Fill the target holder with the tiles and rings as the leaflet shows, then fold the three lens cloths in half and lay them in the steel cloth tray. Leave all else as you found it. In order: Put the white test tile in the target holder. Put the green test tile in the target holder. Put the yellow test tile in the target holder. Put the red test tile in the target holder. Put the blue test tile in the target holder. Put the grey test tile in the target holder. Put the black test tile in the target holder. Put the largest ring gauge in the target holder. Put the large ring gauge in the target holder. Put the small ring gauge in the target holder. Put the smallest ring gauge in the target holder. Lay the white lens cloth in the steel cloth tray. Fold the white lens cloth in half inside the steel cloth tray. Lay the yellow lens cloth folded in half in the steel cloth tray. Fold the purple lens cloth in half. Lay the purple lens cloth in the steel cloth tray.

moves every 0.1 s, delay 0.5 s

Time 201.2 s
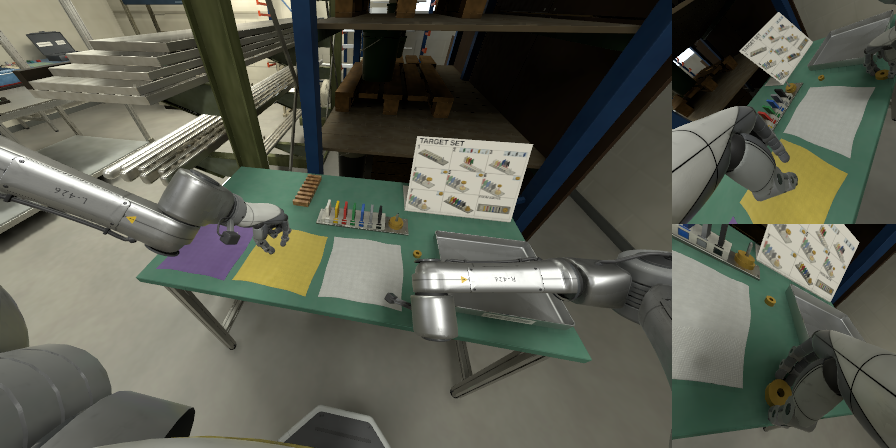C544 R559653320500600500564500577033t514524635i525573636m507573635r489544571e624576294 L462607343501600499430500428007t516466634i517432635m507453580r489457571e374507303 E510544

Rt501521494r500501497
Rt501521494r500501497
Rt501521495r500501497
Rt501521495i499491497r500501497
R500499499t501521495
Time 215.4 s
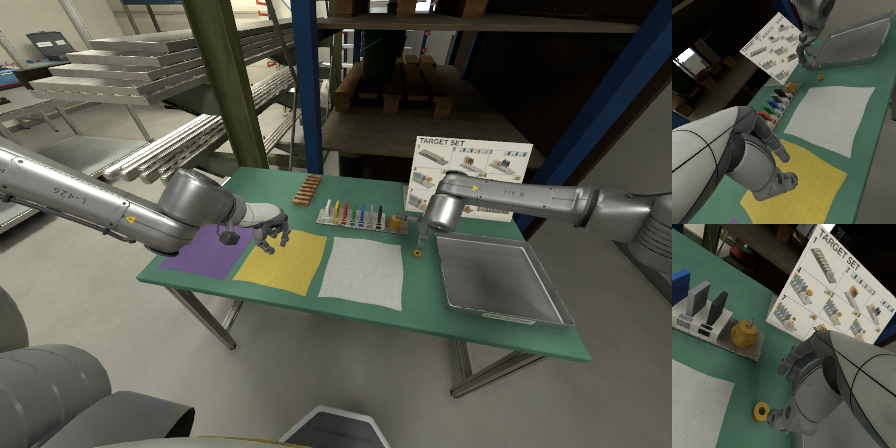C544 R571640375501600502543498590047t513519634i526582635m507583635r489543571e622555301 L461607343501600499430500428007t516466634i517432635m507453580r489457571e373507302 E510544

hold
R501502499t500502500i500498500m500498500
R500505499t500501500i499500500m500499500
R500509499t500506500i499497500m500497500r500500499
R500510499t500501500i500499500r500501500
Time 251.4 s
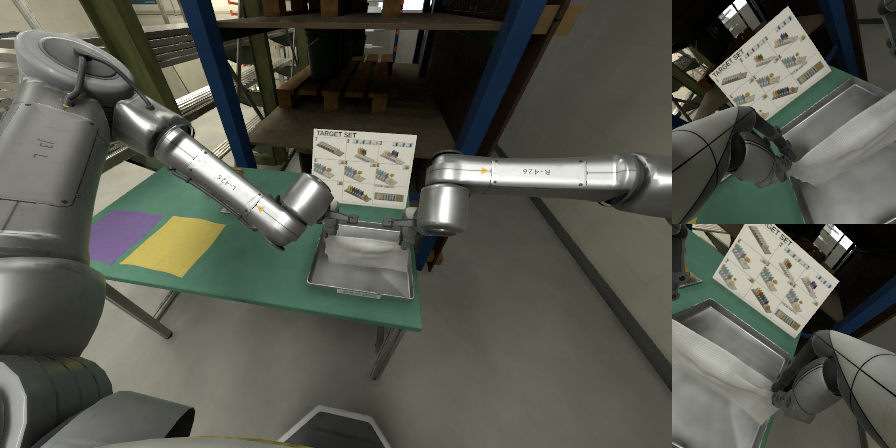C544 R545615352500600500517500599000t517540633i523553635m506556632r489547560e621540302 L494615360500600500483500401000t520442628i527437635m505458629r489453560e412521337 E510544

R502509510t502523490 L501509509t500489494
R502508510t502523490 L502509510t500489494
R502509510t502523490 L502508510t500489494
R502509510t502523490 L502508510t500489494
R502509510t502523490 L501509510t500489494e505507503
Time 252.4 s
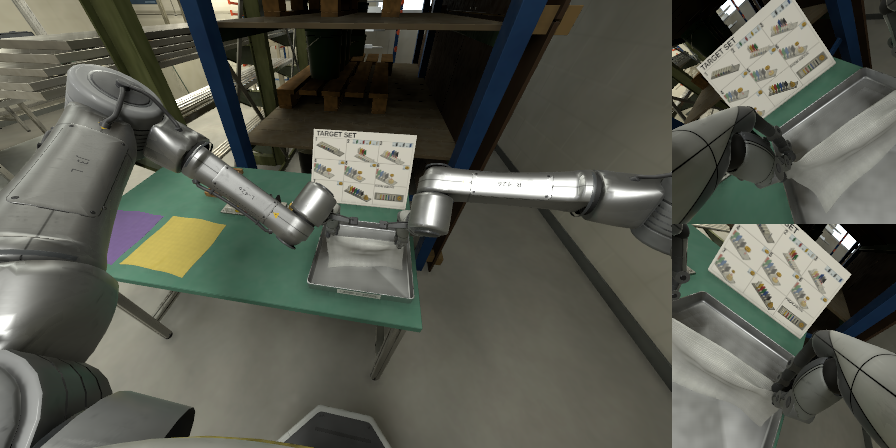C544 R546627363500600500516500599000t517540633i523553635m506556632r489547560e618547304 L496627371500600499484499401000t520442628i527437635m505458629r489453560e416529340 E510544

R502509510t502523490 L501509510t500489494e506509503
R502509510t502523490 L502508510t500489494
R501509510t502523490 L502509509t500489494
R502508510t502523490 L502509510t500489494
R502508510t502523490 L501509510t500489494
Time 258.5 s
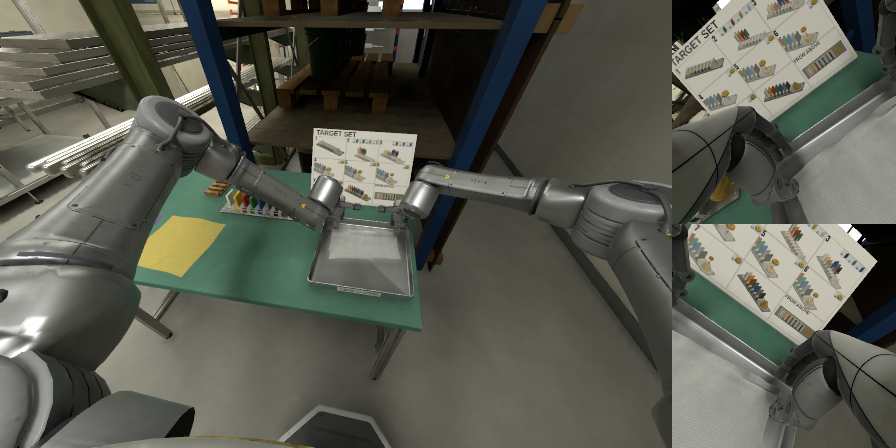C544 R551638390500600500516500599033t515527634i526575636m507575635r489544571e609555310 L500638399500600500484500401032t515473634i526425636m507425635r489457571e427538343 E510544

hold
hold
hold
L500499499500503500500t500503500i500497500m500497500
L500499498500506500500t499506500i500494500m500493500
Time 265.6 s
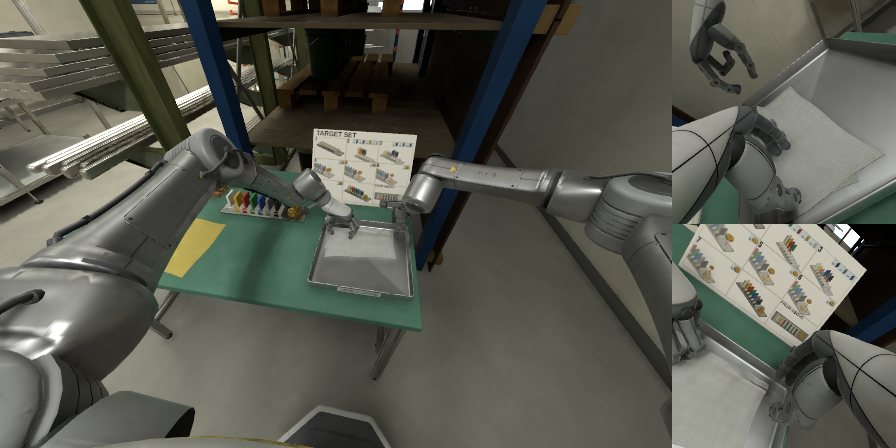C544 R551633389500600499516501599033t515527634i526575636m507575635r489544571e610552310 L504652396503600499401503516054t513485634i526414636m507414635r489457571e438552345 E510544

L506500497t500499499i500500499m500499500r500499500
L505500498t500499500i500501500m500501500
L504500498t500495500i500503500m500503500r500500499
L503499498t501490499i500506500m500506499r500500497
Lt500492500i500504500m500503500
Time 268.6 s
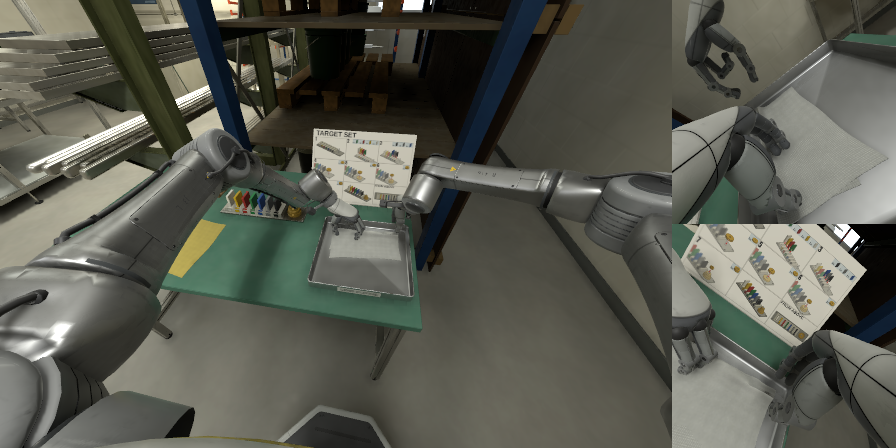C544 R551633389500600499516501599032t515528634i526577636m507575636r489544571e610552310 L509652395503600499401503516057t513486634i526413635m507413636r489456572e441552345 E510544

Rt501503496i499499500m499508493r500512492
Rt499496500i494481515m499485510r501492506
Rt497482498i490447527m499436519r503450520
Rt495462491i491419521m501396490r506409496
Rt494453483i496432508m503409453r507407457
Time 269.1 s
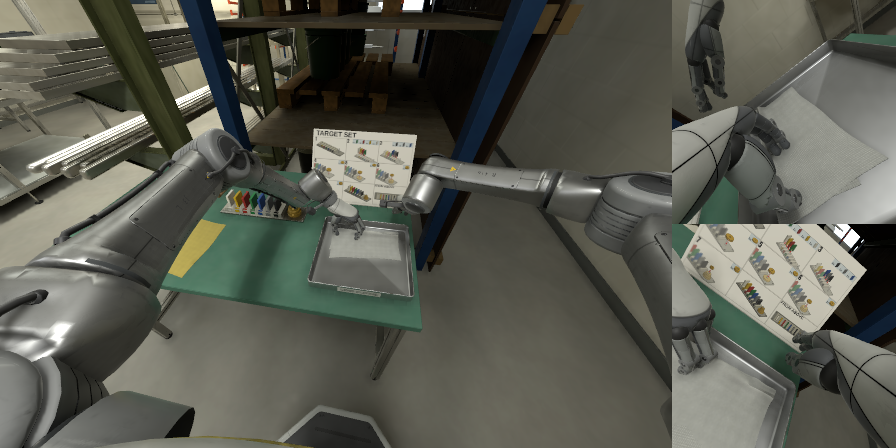C544 R551633389500600499516501599037t529600606i529650611m505657619r481645617e610552310 L509652395503600499401503516057t513486635i526413635m507413636r489456572e441552345 E510544

Rt497467480i501457499m502453447r504445445
Ri501482497r502485463
Rt500496496i500495499m500499491
Rt500498498i500495499r500500495
R498499497501500500500
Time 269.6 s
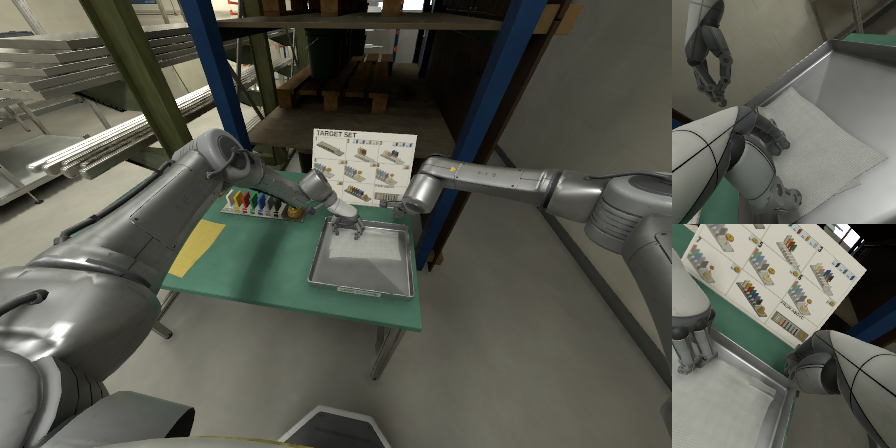C544 R551633389499600499516501599000t525571607i516588639m505572625r486576624e610552310 L509652395503600499401503516056t513485634i526413635m507413636r489456572e441552345 E510544

R496499493502500500500r500500497
R493500486504500500500 L499499499500500499500t500499500e498510499
R487501478506500501500 Le496513499
R483502473508501501500 L499499498500500498500
R481502472509501501500
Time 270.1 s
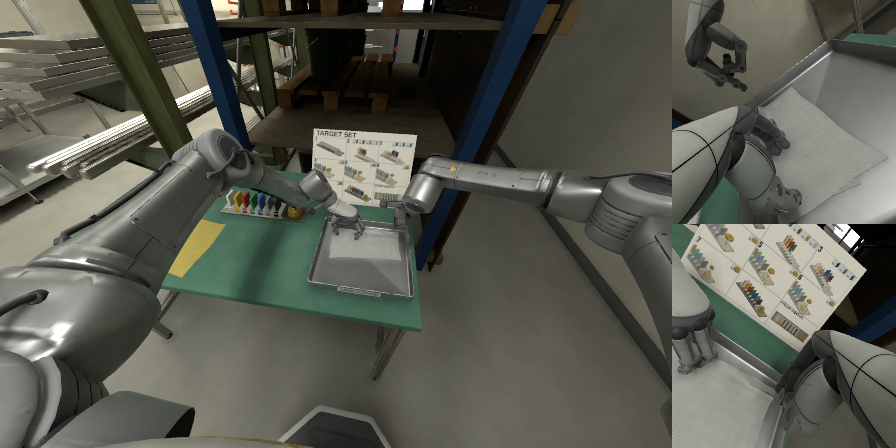C544 R551633389500600500516501599000t523548588i518554635m506547580r489544573e610552310 L509652395503600499401503516056t513486634i526413635m507413636r489456572e441552345 E510544

R478503475509500501500
R474505480508500501500 L500499499499500499500e500512499
R471507486507501501500 L500499499499500498500
R468507491506501501500
R467506493506500502500 L499499499
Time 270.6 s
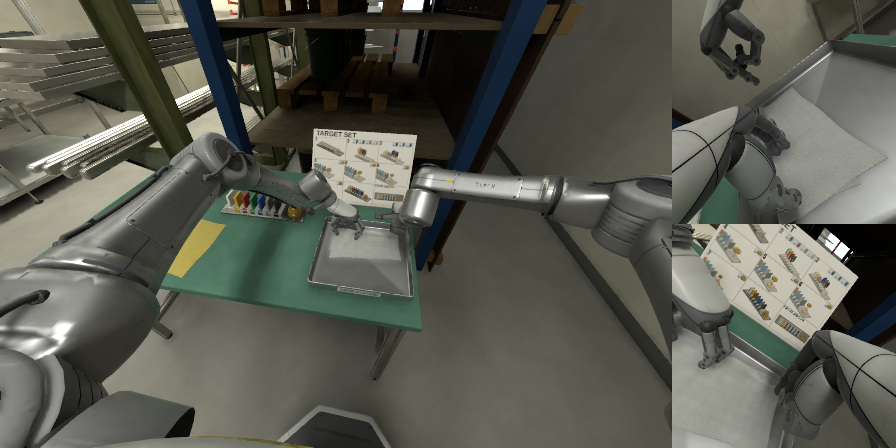C544 R545634379498599510517490598000t522548587i519552634m506547580r489543571e612554308 L508652394504600499401504516056t513485634i526413635m507413636r489456572e438554345 E510544

R468507494507500502500 L499499499500500499500
R469507496506501501500
R469507499505501501500 L500499499500500498500
R469507502503500502500 Lt500501500
R469508505502500502500
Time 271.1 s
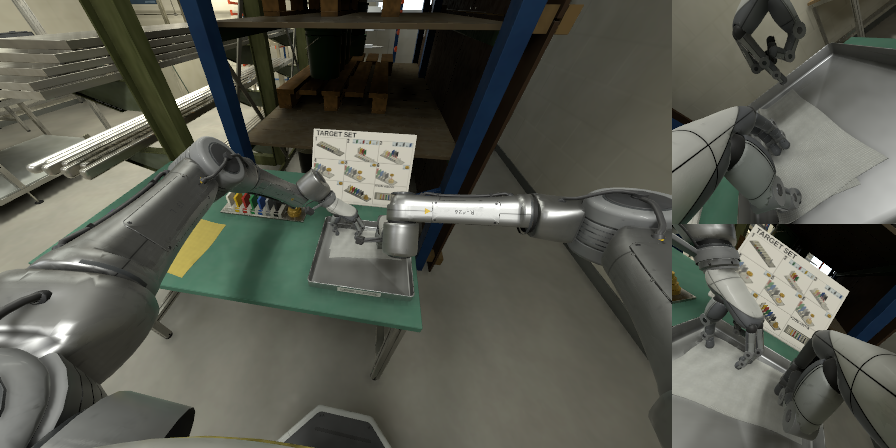C544 R530637372496597524518477596000t522548587i519552634m506547580r489543571e605562312 L509651394506600498401506516055t513484634i526413635m507413636r489456572e437556345 E510544

R470507507501500502500e474517505 L500499498500500499500
R470507507501500502500e473513505
R471507507501500502500e469500509 L500499499500500499500t500501500
R471508507501500502500e464488512 L500499499500500499500
R475510506e466488510 L499499499500500499500
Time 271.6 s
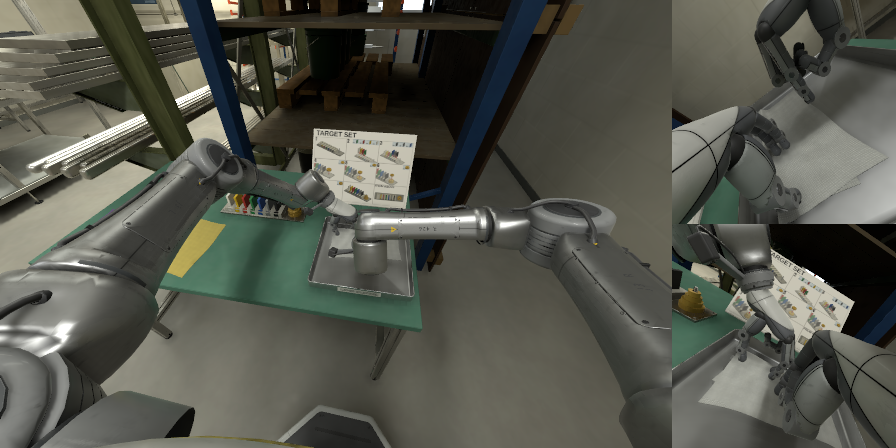C544 R513641372493594532520470593000t522548587i519552634m506547580r489543571e590570317 L509651395508600498402508516055t513484634i526413635m507413636r489456572e436557345 E510544

R484512505e474491506 L499499499500500499500
R492512503500500501500e480494504 L500499498500500499500
R497508502e489496502
R500505501e494498501
hold
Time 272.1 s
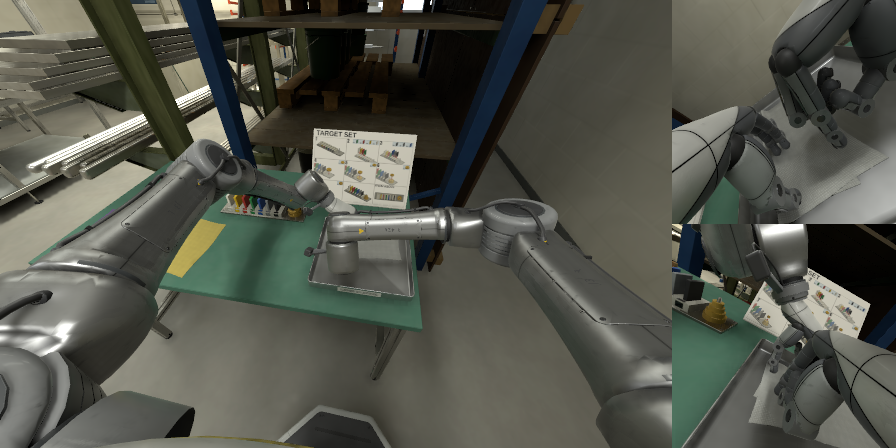C544 R497646377490594533521469593000t522548587i519552634m506547580r489543571e573569321 L509651395509600498402510516056t513485634i526413635m507413636r489456572e435557345 E510544

hold
hold
hold
hold
R502499499 L501500498
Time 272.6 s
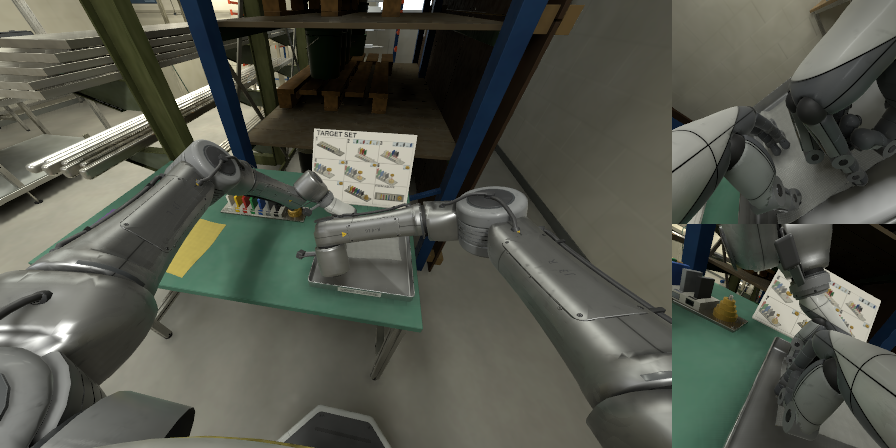C544 R493651379489594533521470593000t522548587i519552634m506547580r489543571e567567323 L509651395510599498402511516056t513485634i526413635m507413636r489456572e435557344 E510544

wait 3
R501500499 L501499498t500500501
R501501500500499500500
R501501501
R502501501
R501502500
hold
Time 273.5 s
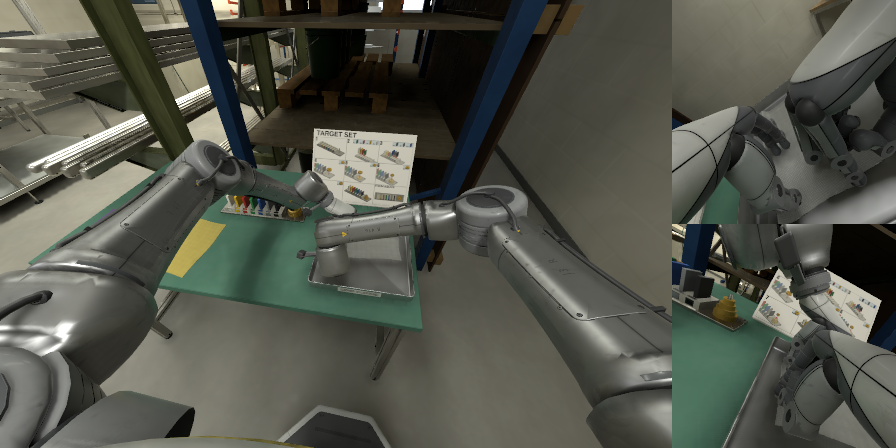C544 R493651379489594533521470593000t522548587i519552634m506547580r489543571e567567323 L509651394510599498402511516056t513485634i526413635m507413636r489456572e435557345 E510544

R500501499 Lt500499499
hold
R501501499
Re496497501
R501501499
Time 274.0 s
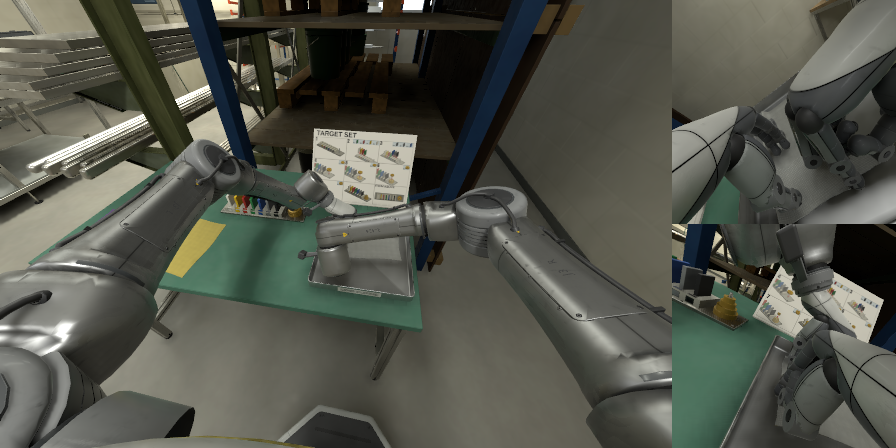C544 R494653379489594533521470593000t522548587i519552634m506547580r489543571e567568323 L509651394510599498402510516056t513486635i526413635m507413636r489456572e435557345 E510544

Re492494502
R501502499
R501499499e502505499
R501499499e505508498
hold
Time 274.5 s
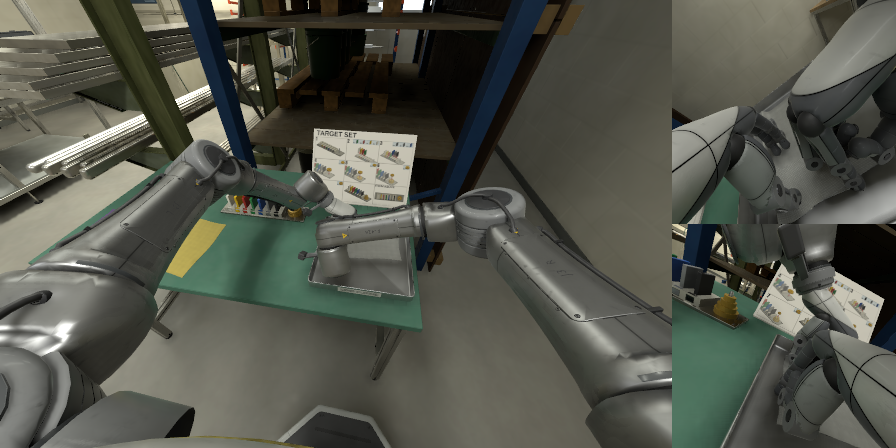C544 R494653380489594533521469593000t522548587i519552634m506547580r489543571e566567323 L509651394510599498402511516056t513485634i526413635m507413636r489456572e435557345 E510544

Lt500501500
hold
hold
hold
R501501499 Lt500501501
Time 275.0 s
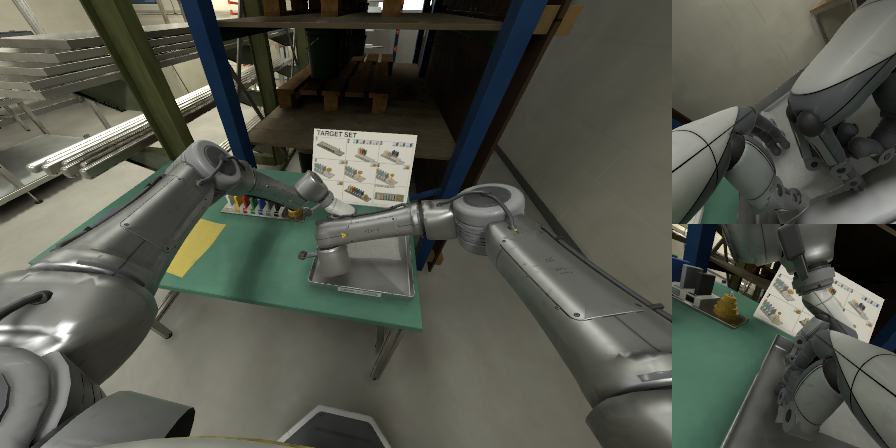C544 R494653380489594533521470593000t522548587i519552634m506547580r489543571e566567323 L509651394511599498402511516055t513484634i526413635m507413636r489456572e435557344 E510544

Ri500500499
Ri500499499
Ri500497499
R500501498i501494498
Ri501491497
Ri501493497
Ri501494498 Lt500501499
Ri500497499
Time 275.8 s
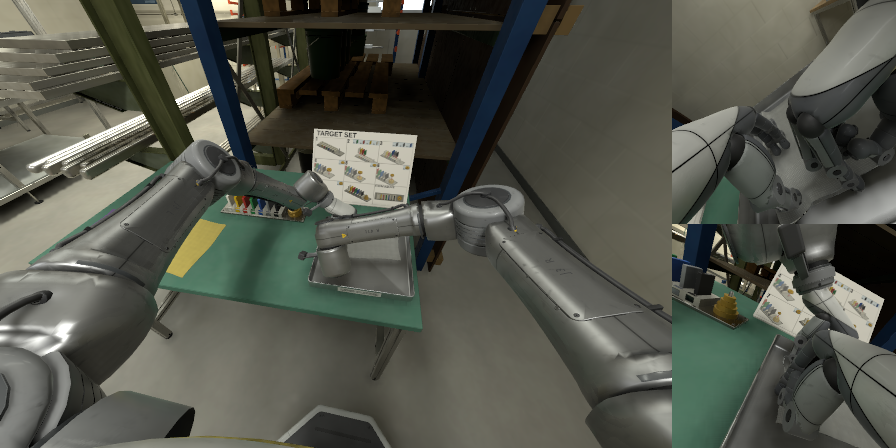C544 R494653380489594533521469593000t522548587i519552634m506547580r489543571e566567323 L509651394510599498402511516056t513485635i526413635m507413636r489456572e435557345 E510544

hold
Ri501497498
R501502499
Ri500499499 L501500499t500499500
Ri499501500
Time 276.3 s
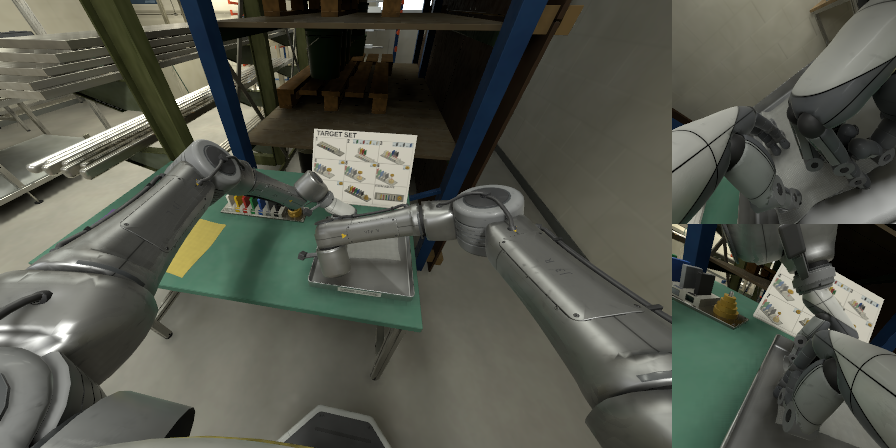C544 R494653380489594533521469593000t522548587i519546633m506547580r489543571e566567323 L509651394510599498402511516056t513486634i526413635m507413636r489456572e435557345 E510544

hold
hold
Ri500499500 L501500500
Ri500498499 L501500502t500499501
L501500502
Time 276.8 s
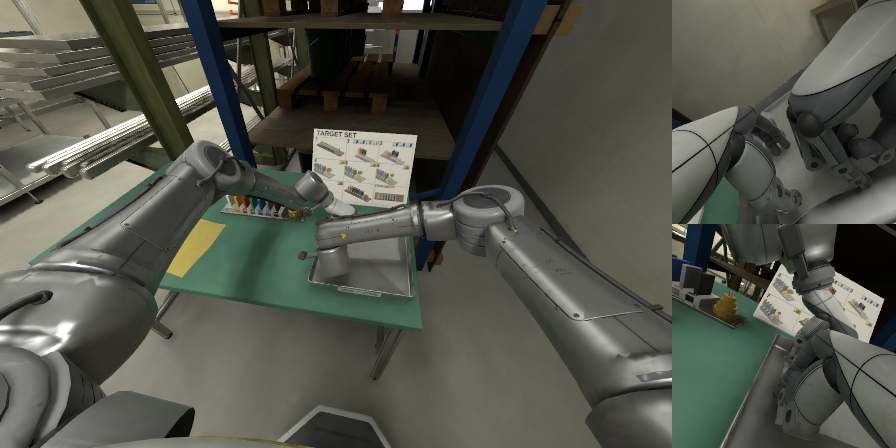C544 R494653380489594533521469593000t522547587i520546632m506547580r489543571e566567323 L509651395510599498402511516057t513486634i526413635m507413636r489456572e435558345 E510544

Ri500497499 L502500502
L502500502
Ri501497499 L502500502
Ri501496498 L502500502
Ri501495498 L502500502
Ri500497498
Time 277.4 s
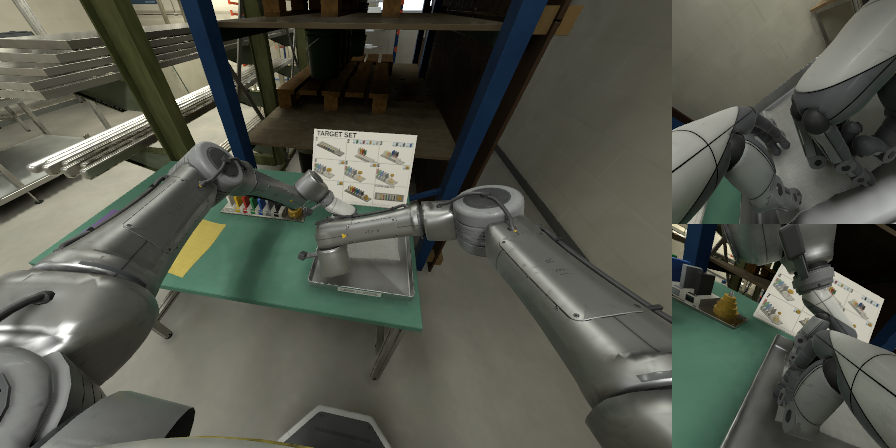C544 R494653380489594533521469593000t522547587i520546632m506547580r489543571e566567323 L509651396510599498402511516055t513485634i526413635m507413636r489456572e436558345 E510544

Ri500496498
Lt500500499
Ri500497499
Ri500498499 Lt500501499
Lt500501500
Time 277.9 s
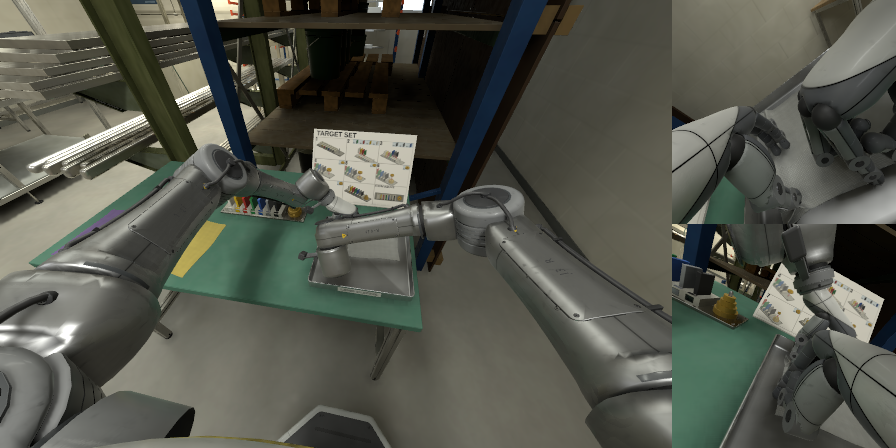C544 R494653380489594533521469593000t522547587i520545632m506547580r489543571e566567323 L510651397510599498402510516055t513485634i526413635m507413636r489456572e438559345 E510544

R500502499
Ri500499500
Ri500501500 L500500499
Ri499500500 L500500500
L501500501
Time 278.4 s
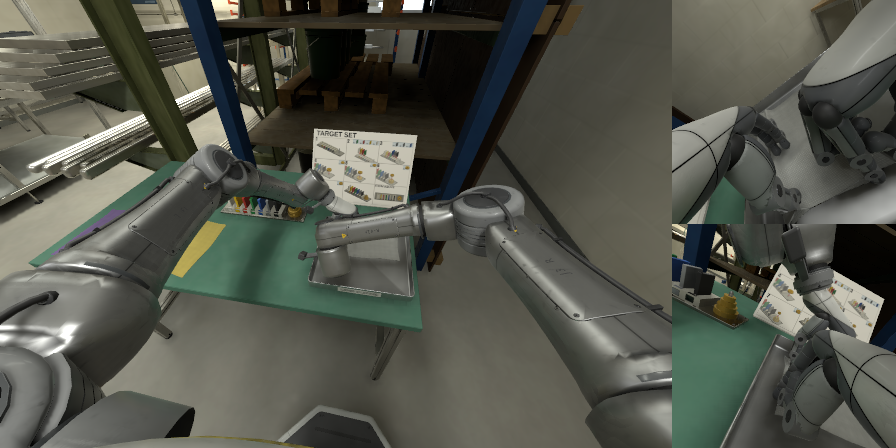C544 R494653380489594533521469593000t522547587i520545632m506547580r489543571e566567323 L510651397510599498402511516056t513485633i526413635m507413636r489456572e438559345 E510544

Ri499503501 L501500502
L501500502
Ri499504501 L502500502t500501501
L502500502
R501501499i499502501 L501500503
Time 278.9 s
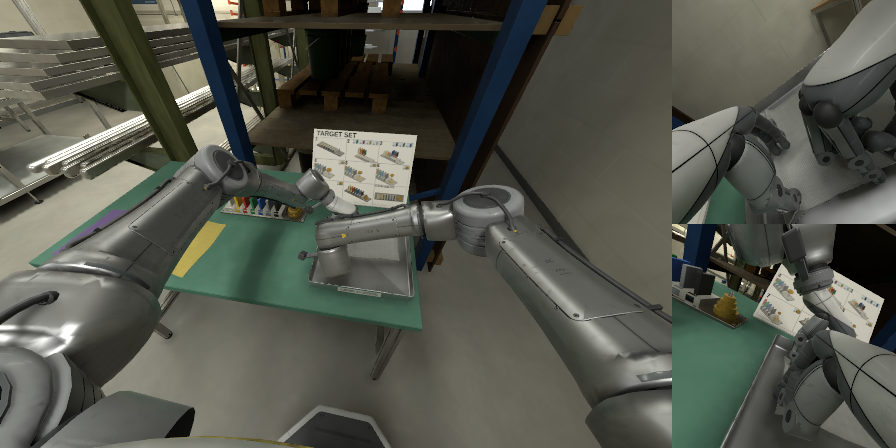C544 R494653380489594533521469593000t522547587i520545632m506547580r489543571e566567323 L510651398510599498402511516056t513485634i526413635m507413636r489456572e438560345 E510544

L501501503
R501502499i500499499 L501501503
R500502499i500497499 L501500502
L501500502
Ri501496498 L501501501
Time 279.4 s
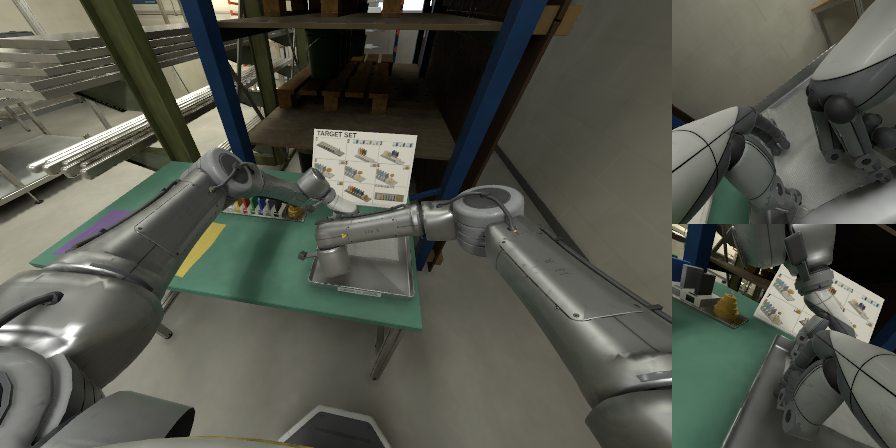C544 R494653380489594533521470593000t522547587i519548633m506547580r489543571e566567323 L510651400510599498402511516056t513485634i526413635m507413636r489456572e440561345 E510544

Ri501495498 Lt500500499
hold
hold
R500498498i501495497 L500495499t500498500i500502500m500503500
R501494497i501496498 L500489499500500500500t501494501i500506500m500506500
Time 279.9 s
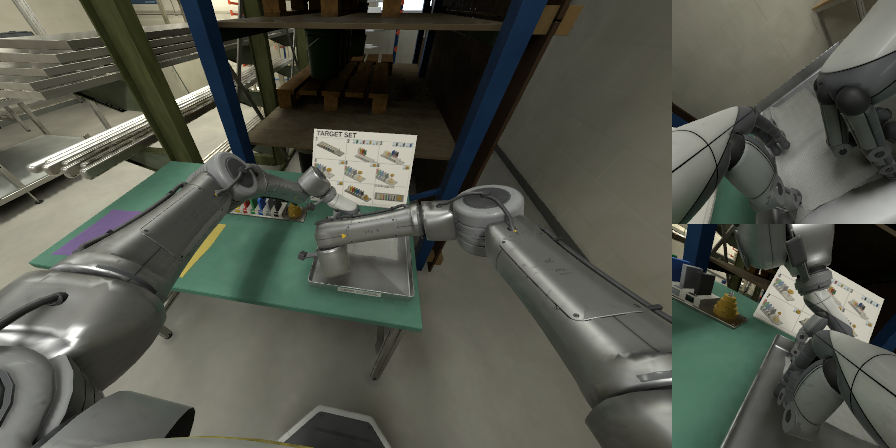C544 R494653380489594533521469593000t522547587i519548633m506547580r489543571e566567323 L511651402510599498402510516056t513485635i526413635m507413636r489456572e442563344 E510544

R505486496i500497499 L499478498500497502500t501491501i500509500e493486502
R509480494500500499500i499504502 L498470497500493504500t501496500i500505500m500506500
R514481493499500498500i499505502 L497469497501489505500t501496500i500505500m500505500
R520486493498500498500i499505502 L495476496501486505500t500496499i500502500m500503499
R523490493497500498500i499505502 L494483497500484504500t501484497i499508499m500507498r500500497
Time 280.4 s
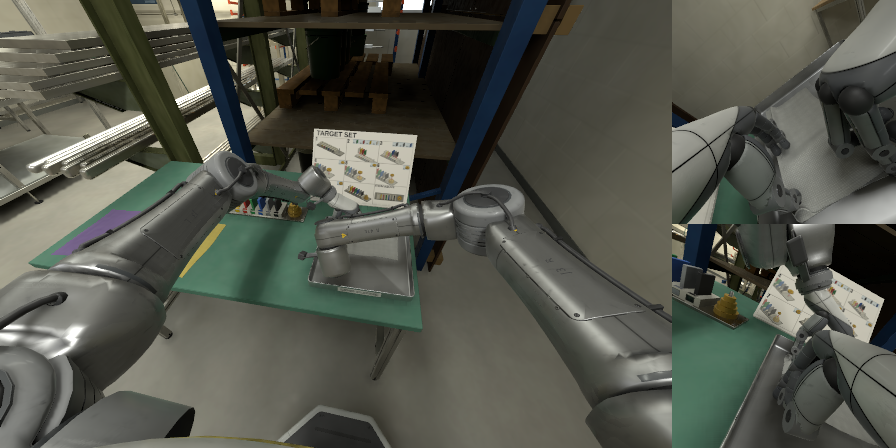C544 R494652379489594533521470593000t522547587i520543630m506547580r489543571e567566323 L511649401510599498402510516052t513484634i526415635m507416636r489456572e442561344 E510544

R523491493497500498500 L494488497500484503500t500499500i500501500m500501500r500501500
R523491493497500498500i500502501 L493491497500484502500t500497500i500502500m500502500
R523491492497499497500 L492493497500483501500t499506501i501497500m500498501
R523491493496499497500 L493494496500483500500i500499500
R523491496496500498500 L494494496500483500500r500499500
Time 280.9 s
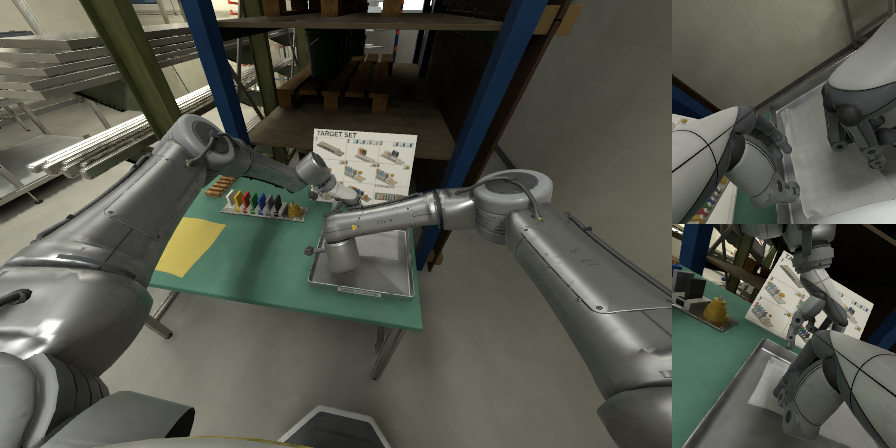C544 R502645376491595531520471594000t522547587i519550634m506547580r489543571e575558323 L508637401502600500400502494033t515473633i525424635m507424635r489456571e434544345 E510544

R524492498496500498500 L494496497500483500500m500499500
R525492499496500498500 L495496497500483500500
R525492502495500499500 L495497497500483501500
R524492503495500499500 L496496497500483500500
R524492503495500498500 L496497497500484500500
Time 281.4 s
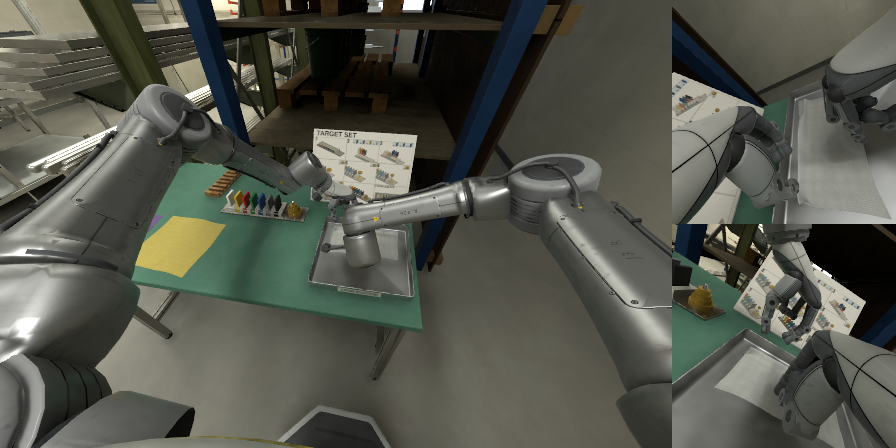C544 R514640373495597525518476595000t522547587i519552635m506547580r489543571e585551321 L504634400500600500407500463034t515474634i525424635m507424635r489457571e428534343 E510544

R524492503495500498500 L496497497501484501500
R524492503495500499500 L498498497500483501500
R524492503495500499500 L499497497500483500500
R524492505495500499500 L499497497500483500500
R523493508495500499500 L499498497501483501500e513494500
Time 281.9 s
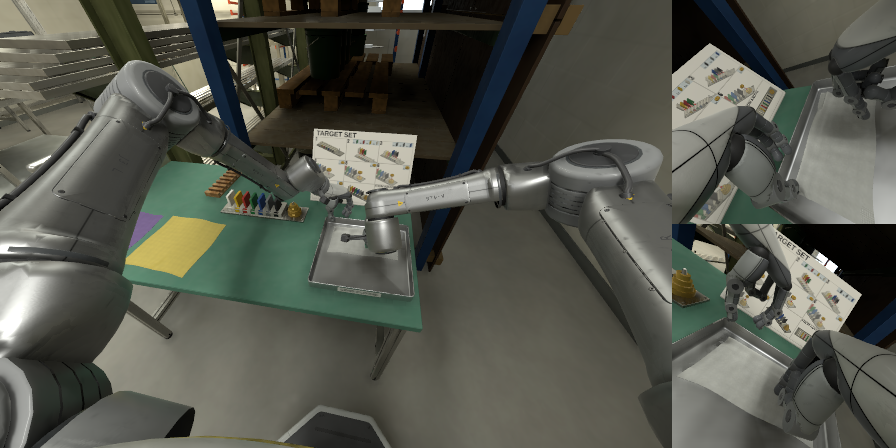C544 R526637374498598518517483597000t522547587i519552635m506547580r489543571e593545319 L501632399501600500422500438035t514474634i525424635m507423635r489456571e427528342 E510544

R522494512496500499500 L499499497501483501500
R520495515496500500500 L499498497500483501500e508500501
R518496517497500500500 L498498497500483500500
R516497518497500500500 L498499497500484500500e505505502
R513497515497500501500 L499499498500486501500e504507502
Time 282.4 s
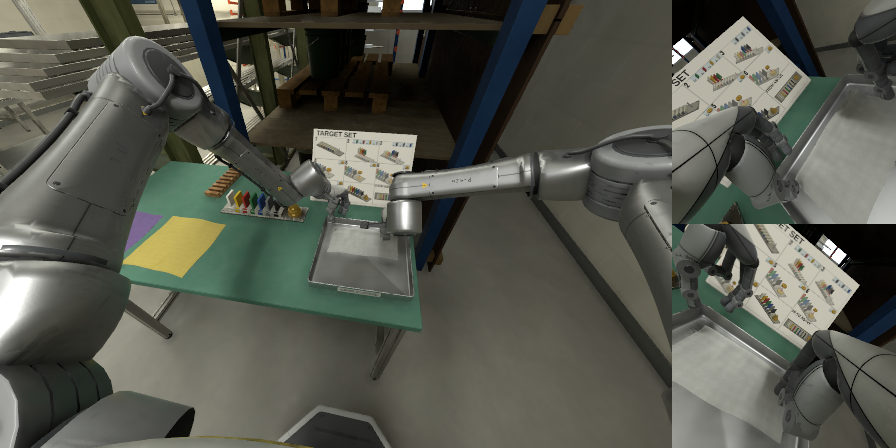C544 R540633377500600508516492598000t522547587i519552635m506547580r489543571e602538314 L500631398501600500448500415035t514474634i525424635m507423635r489456571e432520341 E510544

R510497512 L500499498500489501500e501508502
R507498508499500500500 L500498498500493500500e499508502
R504499504 L500498498501496500500
Le501507502
hold
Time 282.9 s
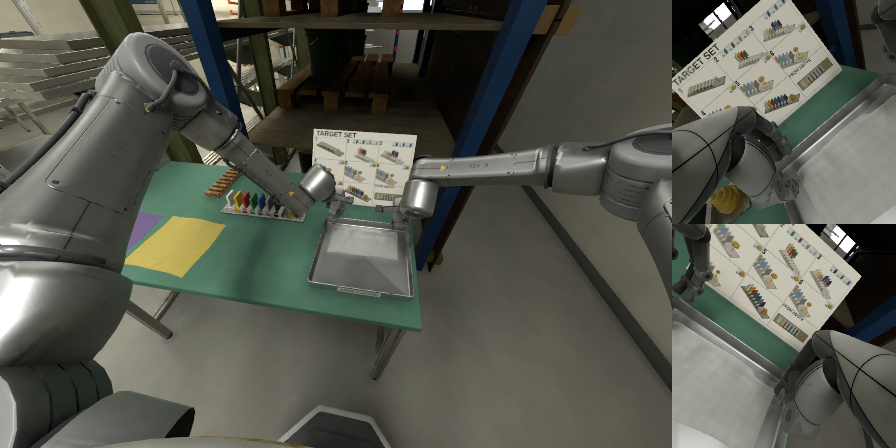C544 R549631386500600501516499599000t522547587i519552635m506547580r489543571e605537312 L499631397501600500476500403035t514474634i525424635m507423635r489456571e433521341 E510544

L500499499500500500500
hold
hold
hold
L499499499
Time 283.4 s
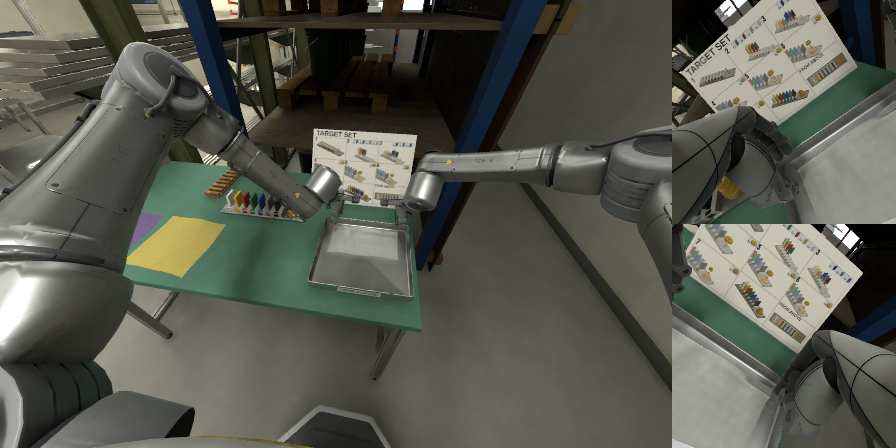C544 R552631388500600500516500599000t522547587i519552635m506547580r489543571e605538312 L499631397500600500483500401035t514474634i525424635m507423635r489456571e432523342 E510544

R499499498 L498499500
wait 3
B500501500
B500506500
B499513500
L498499499 B498520500
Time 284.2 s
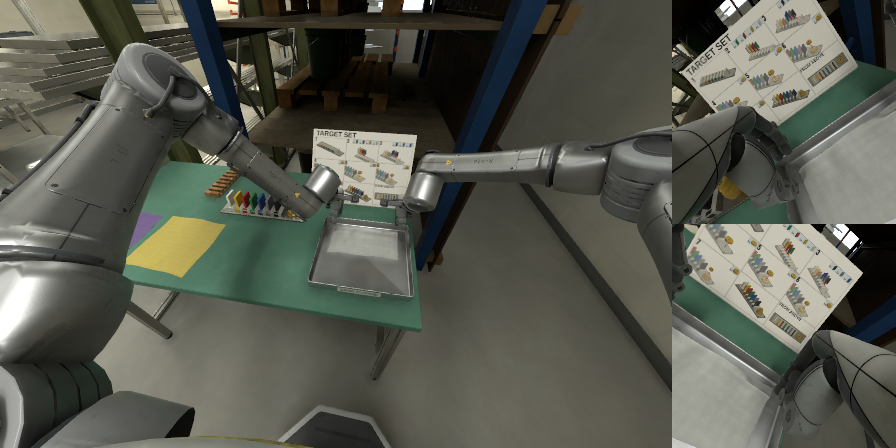C544 R551631388500600500516500599000t522547587i519552635m506547580r489543571e605538312 L499631397500600500483500401035t514474634i525424635m507423635r489456571e432523342 E510544

B498526500
R497498499 B498532500
B497538500
B497544500
B497550499
B496554499
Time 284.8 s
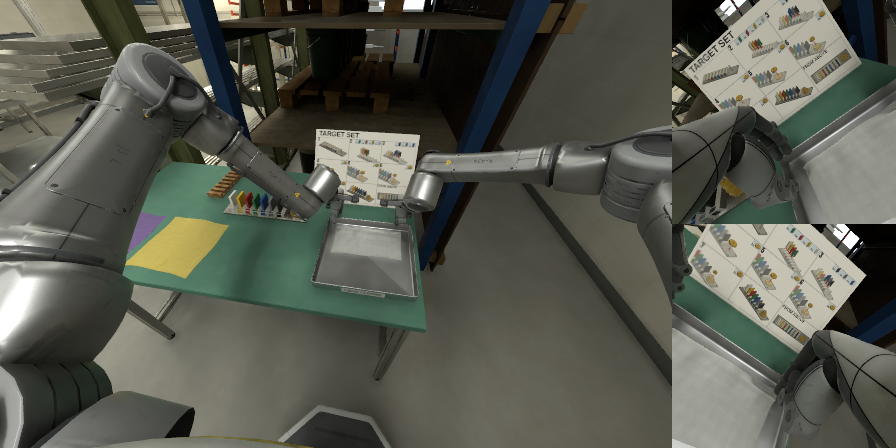C544 R551631388500600500516500599000t522547587i519552635m506547580r489543571e604538312 L498631397500600500483500401035t514474634i525424635m507423635r489456571e431523342 E510544

B495558500
B495562500
B496566500
B496568500
B495571500
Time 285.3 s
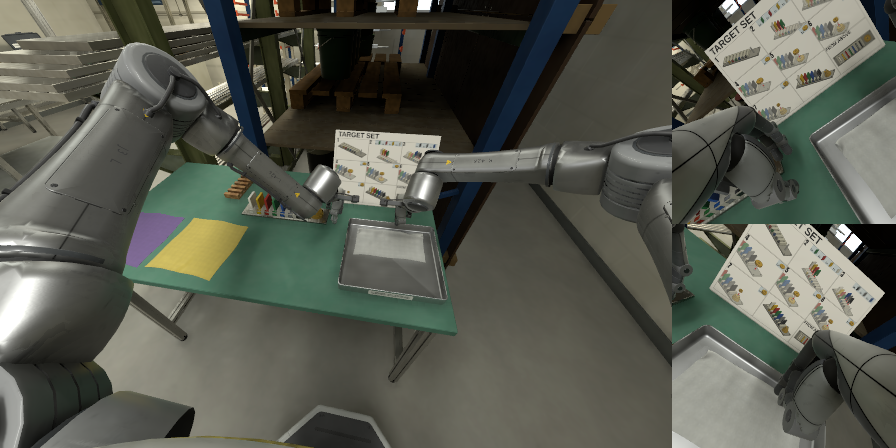C544 R551631388500600500516500599000t522547587i519552635m506547580r489543571e601538313 L499631397500600500483500401035t514474634i525424635m507423635r489456571e428523342 E510544

B494572500
B495573500
B495573500
B495573499
B495572499
